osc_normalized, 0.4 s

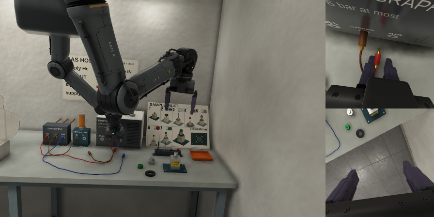R 461 -26 1170, 2 9 -100, 81 -59 -4, 94. L 329 449 847, 17 37 -91, 91 -42 -1, 23. Base. Camera -17 -841 1373, 43 88 -21, 90 -43 8

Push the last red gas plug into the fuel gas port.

[0.000, 0.000, 0.000, 0.000, 0.000, 0.000, -1.00, -0.027, 0.003, -0.151, 0.000, 0.000, 0.000, 0.60, 0.000, 0.000, 0.000]
